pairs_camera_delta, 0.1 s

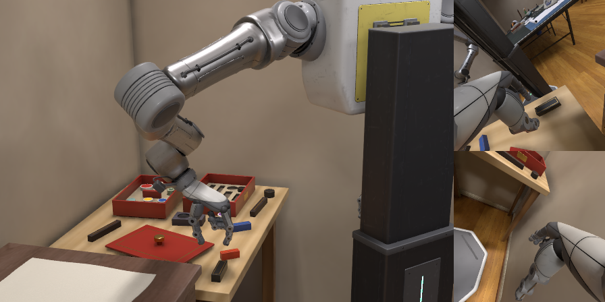R 470 199 1930, 13 97 21, -76 -4 65, 104, tips 9 -10 133, 25 112 135, 7 113 135, -11 113 131. L -32 214 1514, 5 96 29, -99 0 17, 28, tips 14 -20 134, 16 -81 135, 7 -47 80, -11 -43 71. Base. Camera 1519, -2 -96 -29

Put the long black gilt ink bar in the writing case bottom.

R: position x=+0 y=+0 z=+0 thumb thumb_x=+0 thumb_y=+0 thumb_z=+0 index index_x=+0 index_y=+0 index_z=+0 middle middle_x=+0 middle_y=+0 middle_z=+0 ring ring_x=+0 ring_y=+0 ring_z=+0 | L: position x=+13 y=+25 z=-17 rotation rx=-0.3 ry=+3.4 rz=+0.8 grip=-1 thumb thumb_x=+0 thumb_y=+1 thumb_z=+0 index index_x=+0 index_y=+0 index_z=+0 middle middle_x=+0 middle_y=+0 middle_z=+0 ring ring_x=+0 ring_y=+0 ring_z=-1 | base forward=+0 left=+0 turn_left=+0.0
